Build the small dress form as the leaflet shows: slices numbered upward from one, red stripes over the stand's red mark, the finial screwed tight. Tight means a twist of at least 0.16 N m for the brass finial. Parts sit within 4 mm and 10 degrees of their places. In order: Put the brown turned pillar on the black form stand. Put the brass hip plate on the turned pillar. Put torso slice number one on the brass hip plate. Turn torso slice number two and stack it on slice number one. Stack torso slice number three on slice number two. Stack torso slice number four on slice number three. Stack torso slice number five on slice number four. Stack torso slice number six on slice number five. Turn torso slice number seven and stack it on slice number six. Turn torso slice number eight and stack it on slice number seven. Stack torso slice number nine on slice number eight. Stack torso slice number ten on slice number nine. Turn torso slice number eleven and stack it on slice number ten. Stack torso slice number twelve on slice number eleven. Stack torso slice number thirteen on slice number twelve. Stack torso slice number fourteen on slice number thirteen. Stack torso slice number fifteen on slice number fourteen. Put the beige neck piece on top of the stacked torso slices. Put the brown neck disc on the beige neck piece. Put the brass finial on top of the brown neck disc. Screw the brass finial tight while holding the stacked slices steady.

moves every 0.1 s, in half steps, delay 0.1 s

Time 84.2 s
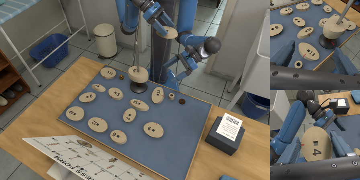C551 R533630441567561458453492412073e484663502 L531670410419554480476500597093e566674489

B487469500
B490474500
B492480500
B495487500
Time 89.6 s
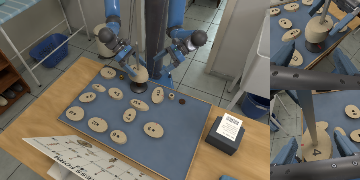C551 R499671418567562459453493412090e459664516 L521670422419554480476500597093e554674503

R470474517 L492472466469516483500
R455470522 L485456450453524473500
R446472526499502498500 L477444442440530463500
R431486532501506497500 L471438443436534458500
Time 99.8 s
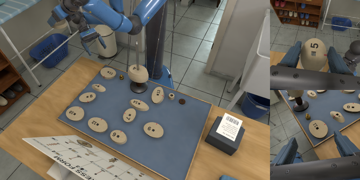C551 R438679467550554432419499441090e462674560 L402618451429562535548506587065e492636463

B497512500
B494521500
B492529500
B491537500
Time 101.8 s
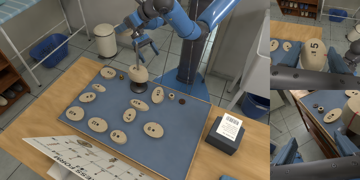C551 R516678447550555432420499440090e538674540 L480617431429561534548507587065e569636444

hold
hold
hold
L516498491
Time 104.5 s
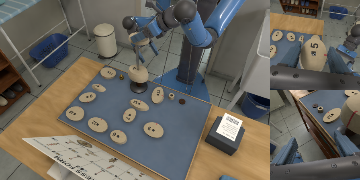C551 R515679447550554432420499440090e538674540 L497621419429562534548507587065e579642437

L495502504
L492506506
L490506507
L492506506498500501500
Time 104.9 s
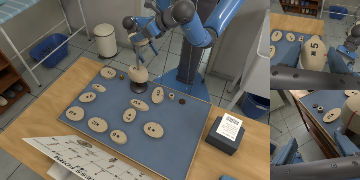C551 R515679447550554432420499440090e538674540 L496622420429562534548506587065e579642438

L494512502
L496518502
L499524503
L501530502
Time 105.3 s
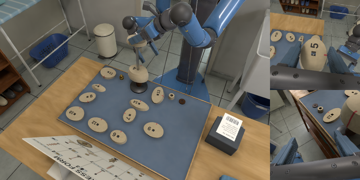C551 R515679447550554432420499440090e538674540 L494625421429562534548507587065e579643439

L500538500
L500550500
L500570500
L500592500
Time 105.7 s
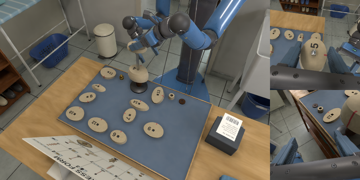C551 R515679447550554432420499440090e538674540 L494635421429562534548507587065e582647442

L500602500
L502602499
L503592501
L503576501
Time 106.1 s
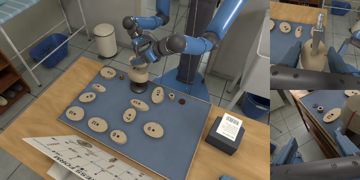C551 R515679447550554432420499440090e538674540 L494657421429562534548507587064e589655448

L500552500
L500530500500498500518
L500514500
L501504502500500500500
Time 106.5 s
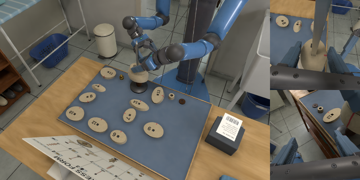C551 R515679447550554432420499440090e538674540 L494667421429562534548507588064e592658451

hold
L500500500
hold
hold
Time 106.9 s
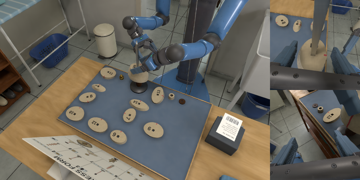C551 R515679447550554432420499440090e538674540 L494667421429562534548507588082e592658451

hold
R500484500500500500483 L516484491
R499466498 L533472481
R499448498 L546466469
R502438499 L552466458500498500500
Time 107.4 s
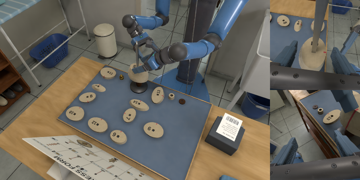C551 R515675447550554432420499441090e537674539 L498664419429562534548507588082e593658450

R503448501 L556474439502494499500
R501464502 L562482421504492498500
R501482502 L565488413502490499500
L566492412502490499500
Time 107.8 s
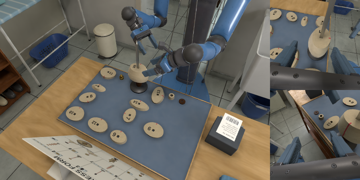C551 R515664447550554432420499441073e534674535 L510658406428561532544506589082e597657444

L567494414502488499500
L571494417503488501500
L575494422503488501500
L576494423503488501500
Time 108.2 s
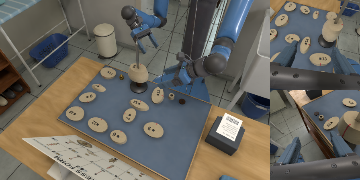C551 R515664447550554432420499440073e533674535 L525657387425561526536505593082e603654435

L579494426503488501500
L583494429503488501500
L586496432503488501500
L588494436503488501500
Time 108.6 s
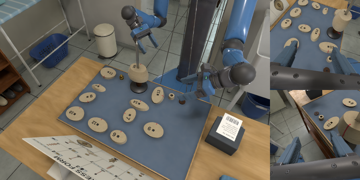C551 R515664447550554432420499440073e533674535 L543656370422559521528503596082e611651428

L590492441503488501500
L593492444501488502500
L596492450502488504500
L597494453502488504500
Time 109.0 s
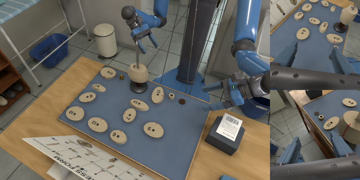C551 R515664447550554432420499440073e533674535 L563654357420558515519501598082e621648422

L597492458501488502500
L593492464501488502500
L576492474501492502500
L552494484501494502500
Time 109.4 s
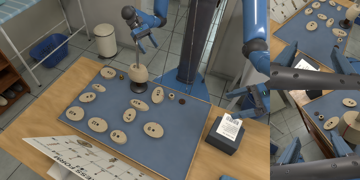C551 R515664447550554432420499440073e533674535 L584653347417556508510500600082e631645418

L525498493
hold
hold
hold
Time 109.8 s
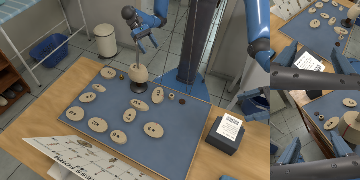C551 R515664447550554432420499440073e533674535 L592652345417555506507500600082e635644418

hold
B501498500
B505495500
B510490500
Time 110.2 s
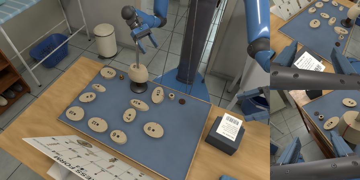C551 R515664447550554432420499440073e533674535 L591652345417555506507500600082e634644418

B515484500
B519478500
B524474500
B528470500
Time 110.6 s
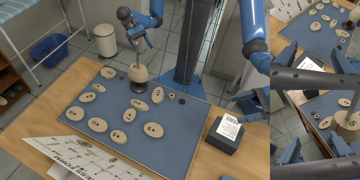C551 R506664445550554432420499440073e524674533 L583652343416555506507500600082e626644415

B531467500
B533464500
B534462500
B536460500
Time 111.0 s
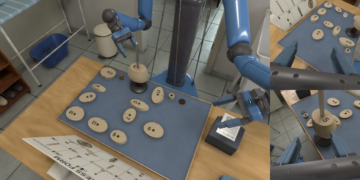C551 R487664440550554432420499440073e505674528 L564652338417555506507500600082e607644411

B537460500
B536461501
B535462501
B533464500
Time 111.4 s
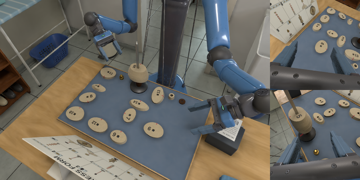C551 R464664435550554432420500440073e482674523 L540652333417555506507500600082e584644405

B531467500
B527470500
B524474500
B520478500
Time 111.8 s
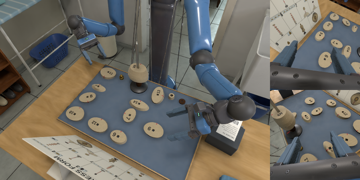C551 R444664430550554433420500440073e463674518 L521652328417555506507500600082e564644401

B515483500
B510489500
B505495500
hold
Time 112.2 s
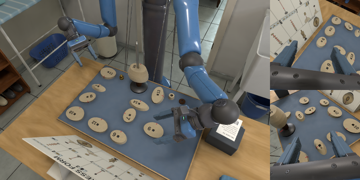C551 R434664427550554433420500440073e453674516 L510652325417555506507500600082e554644398

hold
hold
hold
hold
